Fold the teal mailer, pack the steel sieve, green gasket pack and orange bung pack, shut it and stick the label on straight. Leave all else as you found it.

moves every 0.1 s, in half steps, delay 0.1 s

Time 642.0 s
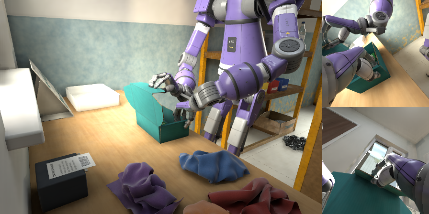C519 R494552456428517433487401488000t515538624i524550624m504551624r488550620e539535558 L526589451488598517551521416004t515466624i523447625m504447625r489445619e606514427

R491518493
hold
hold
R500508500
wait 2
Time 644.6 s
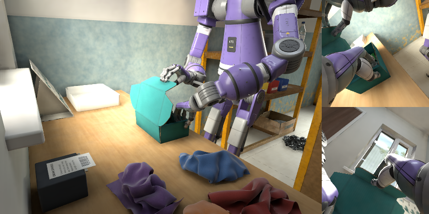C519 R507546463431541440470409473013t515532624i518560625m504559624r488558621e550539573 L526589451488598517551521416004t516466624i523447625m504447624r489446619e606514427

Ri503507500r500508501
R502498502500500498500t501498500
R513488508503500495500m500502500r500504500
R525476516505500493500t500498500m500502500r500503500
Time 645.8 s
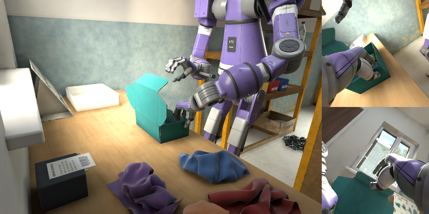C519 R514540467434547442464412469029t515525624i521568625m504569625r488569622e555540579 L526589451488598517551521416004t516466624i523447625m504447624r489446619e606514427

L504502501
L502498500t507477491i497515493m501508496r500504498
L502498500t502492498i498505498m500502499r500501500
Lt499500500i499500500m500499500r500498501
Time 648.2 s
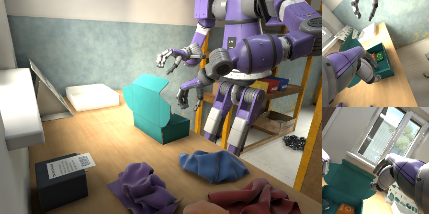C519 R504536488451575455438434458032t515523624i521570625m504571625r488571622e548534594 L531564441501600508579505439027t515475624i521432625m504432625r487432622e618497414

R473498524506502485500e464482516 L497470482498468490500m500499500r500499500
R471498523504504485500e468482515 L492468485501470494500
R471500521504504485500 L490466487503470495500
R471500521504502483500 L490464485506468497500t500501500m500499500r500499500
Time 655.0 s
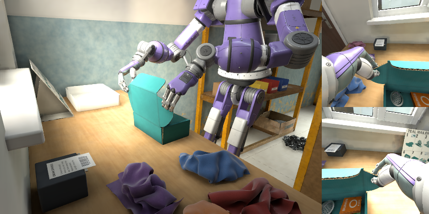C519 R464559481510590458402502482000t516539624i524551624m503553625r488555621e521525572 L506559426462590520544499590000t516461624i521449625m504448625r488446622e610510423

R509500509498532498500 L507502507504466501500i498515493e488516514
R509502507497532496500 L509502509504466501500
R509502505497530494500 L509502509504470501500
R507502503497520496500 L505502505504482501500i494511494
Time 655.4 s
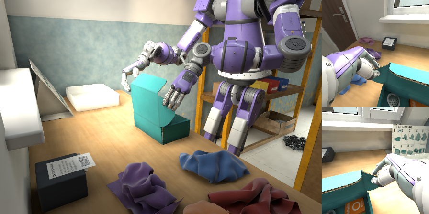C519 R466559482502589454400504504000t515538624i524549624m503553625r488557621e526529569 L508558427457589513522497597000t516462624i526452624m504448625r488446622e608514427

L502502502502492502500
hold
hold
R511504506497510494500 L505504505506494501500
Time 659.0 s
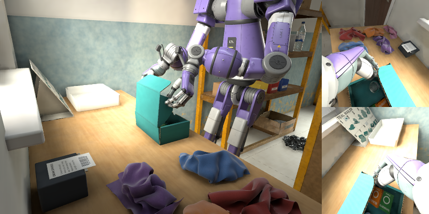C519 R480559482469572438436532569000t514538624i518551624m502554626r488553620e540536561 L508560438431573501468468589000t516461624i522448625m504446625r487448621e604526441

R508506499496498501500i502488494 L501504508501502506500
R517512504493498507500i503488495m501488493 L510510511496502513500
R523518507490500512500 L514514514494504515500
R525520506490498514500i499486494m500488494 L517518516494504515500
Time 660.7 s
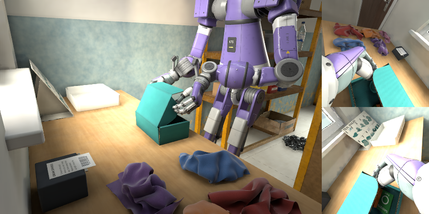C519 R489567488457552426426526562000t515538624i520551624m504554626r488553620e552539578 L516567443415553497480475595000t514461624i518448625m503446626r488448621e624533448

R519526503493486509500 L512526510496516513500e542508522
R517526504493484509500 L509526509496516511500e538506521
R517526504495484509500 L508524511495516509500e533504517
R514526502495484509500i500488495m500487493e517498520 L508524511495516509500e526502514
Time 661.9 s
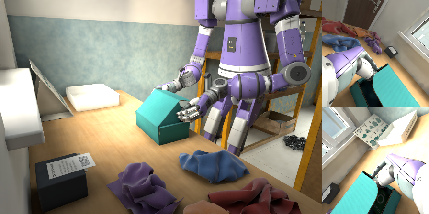C519 R494574490459540418415516550002t516537624i521552624m502554626r488550619e559539586 L520574444409540504498485599001t513462624i518447625m501445626r487448621e634535456

R502500498e512502498 L500506502e509500505
R500500500500498498500t504528488i499487494e514502500 Le507500507
Rt502514496i501494498m501494497e508500501 Lt508468485m504515492
Rt501500500i502500500m500501500r500501500
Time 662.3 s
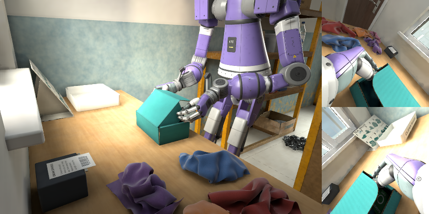C519 R494574490458540419415515551001t515537624i520552624m502554625r488550619e562540584 L520573444409540504498485599001t513463624i518447625m501445625r487448621e635536458

R498500500498496498500t500499500i501501500
Rt500499499i500502500m500503500r500502500
Rt500500499i500503500m500503500r500503500 Lr500500501
Rt501499499i500504500m500504500r500504500
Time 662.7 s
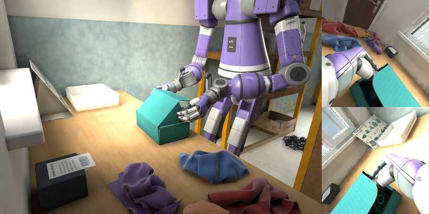C519 R494574491459540418415516550008t515532625i521554624m502556625r488551619e562539585 L521574444409540504498485599001t513462624i518447625m501446625r487448621e635536458

Rt501498499i500505500m499504500r500504500
Ri500503500
Rt501500500 Lr500501500
R500502500
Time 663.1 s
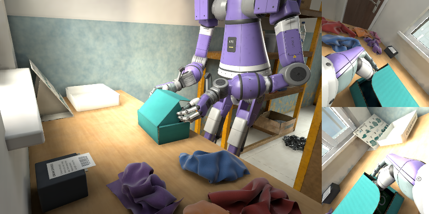C519 R494573490460540418415516549016t515529624i521558624m502560625r488555619e562539585 L520574444409540505499485599000t514462624i518448625m501446625r487448622e635536458

R509502509500498498500t501503500e513500508
R524502523500496498500t500502500i500504501m501501500r500504502e534496523 L500506502
R525496545504494499500t500504500m502502500r499507503e531488544
R516490562508492501500m502502500e510478567
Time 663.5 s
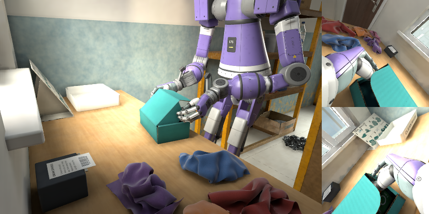C519 R497573493462540417414517548019t516527625i521560625m502561625r488558620e567538589 L520574445409540506500484599000t514463624i518449624m501447625r487449622e635536458

R499484575515488504500t499509499r500504501e482468582 Li502510496r500501499
R483474575521484507500t499514498
R475468562528480508500t498521496 Lt503466484i501508497m503510494r501505498
R484470531528476508500t499508498m500501500 Lt502467484i499511495r501504498
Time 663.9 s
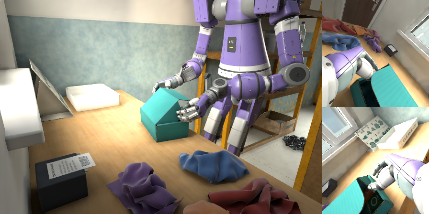C519 R496569507468549419409508541017t515531625i521562625m504562625r488563622e560531606 L520574445409541506499484599000t516463624i521450625m502449624r487449621e636536458

R486472514528478510500t500498500i500501500r500501500
R489472510528478510500t500495501
R491474507530478510500
R493476505530478510500e440464519
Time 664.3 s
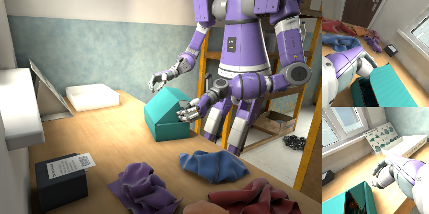C519 R494563511477564426403494525016t515532624i521563625m504563625r488564622e548524612 L520574445409541507500484599000t516462624i521450625m503449624r487450621e636536457

R494476503528478510500
R496478501528478508500
R497480496528478508500
R497480492528480510500
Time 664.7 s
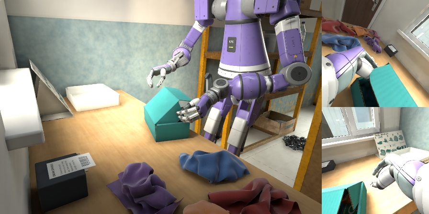C519 R493559512483577438402484507017t515531624i521563625m504563625r488564622e538518614 L520574445409541507500484599000t516462624i521450625m503449624r487450621e636535457

R498482486530482510500
R499482480532482509500
R500482474532482509500
R499482470532482511500
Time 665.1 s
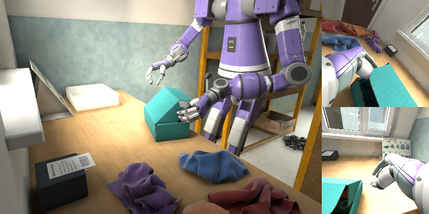C519 R493555509484587454403476489017t515531624i521563625m504563625r488564622e530517609 L520574445409541507500484599000t516463624i521450625m503449624r487450621e636536457

R499484468532482509500 Lt501468484i499510496
R499484464530480510500e462504451
R499488464528480508500
R499490464523480507500
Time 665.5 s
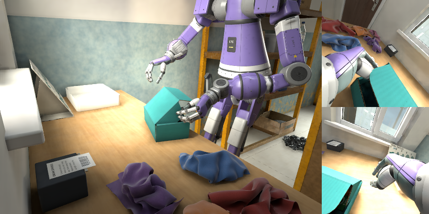C519 R493552503482594473408473470017t515531624i521563625m504563625r488564622e523518598 L520574445409541507500484599000t516462624i522450625m503449624r487450621e636536457

R501494465519478503500
R501496467514476500500
R501498469510474498500
R501500467508472499500
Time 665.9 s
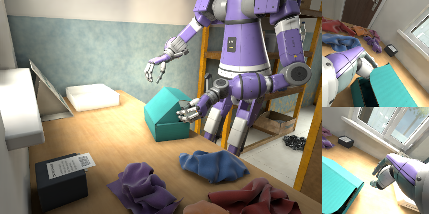C519 R493551496483597482416477452017t515531624i521563625m504563625r488564622e518518592 L520574445409541507500484599000t516462624i522450625m503449624r487450621e636536457

R503502467506470499500
R505502465506468499500
R505502465506466499500
R506502463506462499500 Lt500468484i498510495r501504498
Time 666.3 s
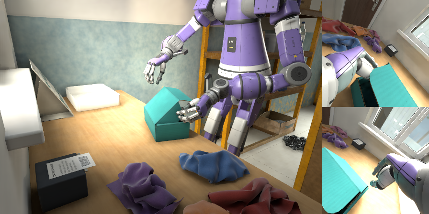C519 R494552489487598484429480432017t515531624i521563625m504563625r488564622e514515588 L520574445409541507500484599000t516462624i522450625m503449624r487450621e636536457

R507502465506462499500e471476482
R504502463506462499500e470474478
R503504465508464497500
R505504465508464497500
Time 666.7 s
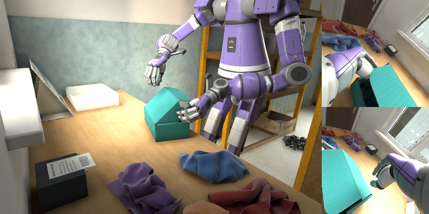C519 R495552481492599486450484415017t515531624i521563625m504563625r488564622e508510583 L520574445409541507501484599000t516462624i521450624m503449624r488450621e636536457

R505506465506464499500
R503506467506464499500
R499508470506466499500
R499510470506466499500
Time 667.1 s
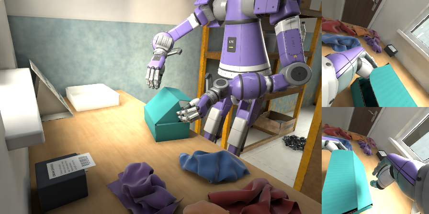C519 R496553474496599490475490404017t515531624i521563625m504563625r488564622e504506576 L520574445409541507501484599000t516462624i521450624m503449624r488450621e636536457

R500514472508466499500
R500518472508464499500
R498520472506464499500
R498520474506464499500 Lt499467484i499509496r501505498
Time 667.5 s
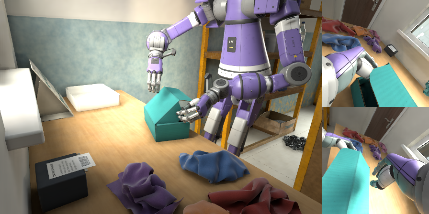C519 R496557468498600495500495400017t515531624i521563625m504563625r488564622e501503567 L520574445409541507501484599000t516462624i521450624m503449624r488450621e636536457

R498522474508464499500
R498522474508462499500
R499518482504472499500
R499508492502488500500
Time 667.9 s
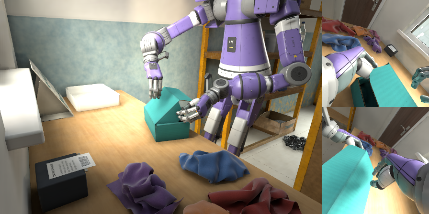C519 R496561462500600500527500404017t515531624i521563625m504563625r488564622e502502556 L520574445409541507501484599000t516462624i521450625m503448624r488450621e636536457

hold
hold
R502500502500502500500
R510500511500516500500
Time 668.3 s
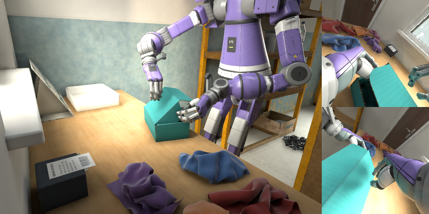C519 R496562462500600500529500404017t515531624i521563625m504563625r488564622e502502555 L520574445409541507501484599000t516462624i521449625m503448624r488450621e636536457

R517500522500532500500 Lm502510495r501505497
R520500525500532500500
R517500522500526500500e499500535
R514500514500516500500
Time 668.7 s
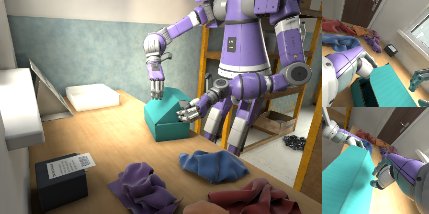C519 R499562466500600500510500401017t515531624i521563625m504563625r488564622e502503563 L520574445409541507501484599000t516462624i521449625m503448624r488449621e636535457

R514502510
R511508508
R511510504500500500500
R510514500
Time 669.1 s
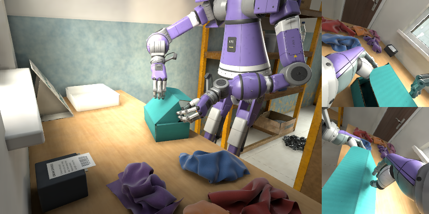C519 R502563468500600500505500400017t515531624i521563625m504563625r488564622e502504566 L520574445409541507501484599000t516462624i521449625m503448624r488449621e636535457

R508514499
R506510497
hold
Rt501500500
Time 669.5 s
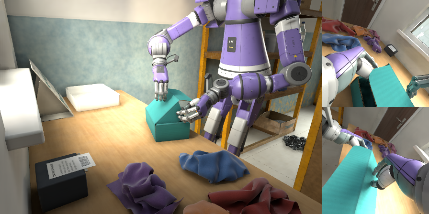C519 R504565468500600500505500400018t514530624i521563625m504563625r488564622e503505565 L521574445409541508501484599000t515463624i521450624m503448624r488449621e636535457

hold
Rt502500500i500501501 Lt499474489i499506498m502508496r500504498
Lt499491497i500502499m501503499r500501499
Ri501501501 Lt500501500i500499500m500499500r500499500
Lt500501500i500499500
Lt500501500i500498500m499498500r500498500
Rt502500500 Lt500501500i500497500m499497500r500497500
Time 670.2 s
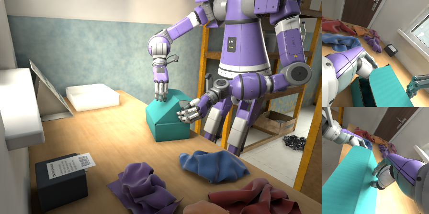C519 R503565468500600500505500400018t515530624i521563626m504563625r488564622e503505565 L521574445409541508501483599003t515465625i521448625m503447625r488447621e636535457

Lt500503499i500496500m499496500r500496500
Lt500503499
Ri500502500 Lt500503499m500498500
Rt502501501
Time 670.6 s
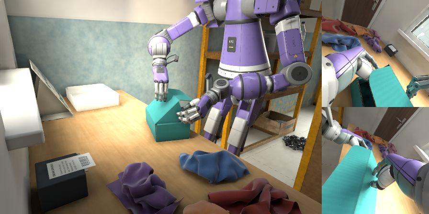C519 R504565468500600500505500400019t515529624i521563626m504563625r488564622e503505565 L521574445409541508501483599009t515468624i521445625m502443625r488443621e636535457

hold
L504500499
R500504502t502501500i500499500 L514500498e514502514
L528500500t500500501i500499500e530504526
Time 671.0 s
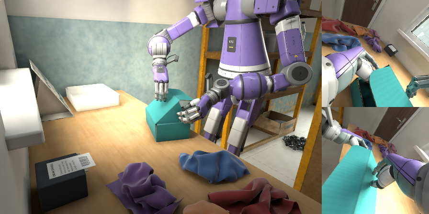C519 R504565468500600500505500400019t515530625i521564626m504563625r488564622e503505565 L522574444409541508501483599011t515469624i521444625m502443624r488443621e637535458

Rt502501499 L540500498498500500500i500496500m500497500r500496500e543500528
L549494474493504497500t500498500m501497500e550490513
Rt501500500 L547482448487510494500i500495501m501496501r500495500e551478490
Rt499499500 L539476448480516491500m501498501e543470463
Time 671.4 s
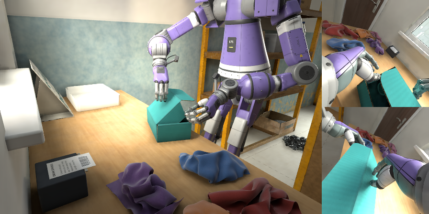C519 R504565469500600500505500400017t517531624i521563626m504563625r488564622e503505565 L531573439411544509504488599013t515469624i521440625m503440625r488439621e648533460

Rt498499500 L526472462474518490500e530464447
L517470479472520488500m501499500
L511466494472520488500t500501500i500499500m501499500r500499500
L511470506474522488500
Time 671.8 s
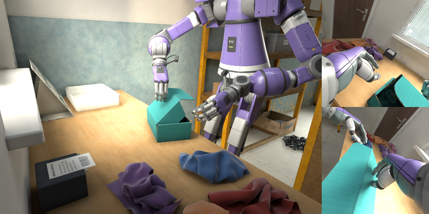C519 R504565468500600500505500400018t515531624i521563626m504563625r488564622e503505565 L536567434416553512518506598015t515468624i521438625m504438625r488437621e653526450

L514468510474522488500m500499500
L514470512474520488500
L514474514472520488500t500501500i500499500m500499500
L514478514474520488500
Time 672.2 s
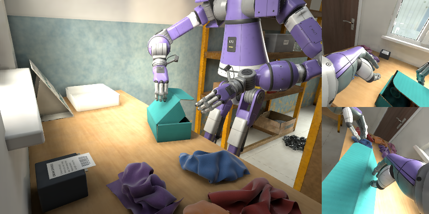C519 R504565468500600500505500400018t515531624i521563626m504563625r488564622e503505565 L539561437424564513534523591017t515469624i521438625m504437625r488437621e656519442

L515480516474520488500e509466464
L515486516476520489500
L513494516478520491500m500499500r500499500
Ri499500499 L509494519476520489500
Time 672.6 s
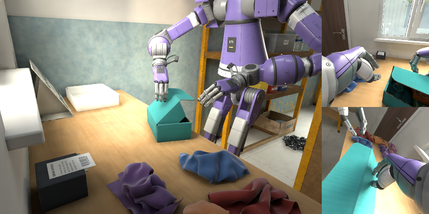C519 R504565468500600500505500400018t515531624i521563626m504563625r488564622e503505566 L543558440431572511549535580018t515470624i521437625m504437625r488437621e658513436

L506496523474520490500
L502498528474520490500
L499500535474522488500
Ri501500501 L496498539472522486500
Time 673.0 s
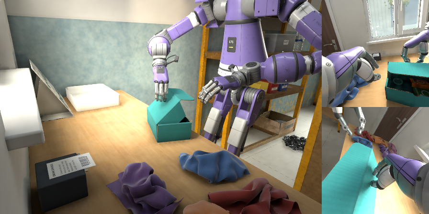C519 R504565468500600500505500400018t515531624i520563625m504563625r488564622e503505565 L543558446439579506564544563018t515470624i521437625m504436625r488436621e657511434

L494496539472522488500
L491498544474522488500
L489498546476520488500t500501500i500499500r500499500
L489498546476518488500e469516497
